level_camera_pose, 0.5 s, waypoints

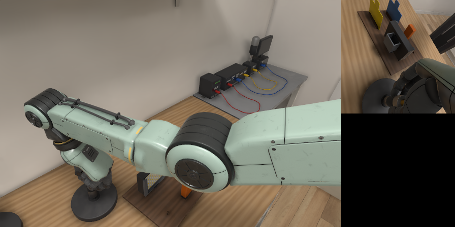R -221 528 394, -37 93 8, 91 37 -16, 20, tips 19 34 148, 31 71 149, 6 76 149, -14 51 67. Base. Camera 641, 2 59 81, 100 -3 0
R445632349463593508591537484020t500500500i500500500m500500500r500500500 B500500500

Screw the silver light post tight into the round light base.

R445632349461592503592539494022t500499500i500501500m500501500
